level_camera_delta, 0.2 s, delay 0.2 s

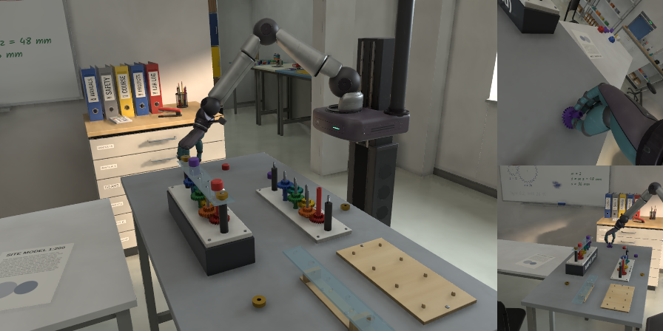R -230 494 1411, 0 100 0, -72 0 -70, 16, tips 15 32 125, 21 63 126, 4 62 126, -12 63 122, -28 66 109. Base. Camera 532, -1 34 94, 100 4 0

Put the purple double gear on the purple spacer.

R501502500500500500484t500506499i500494499m500495499r500491500l501490500 B500500500
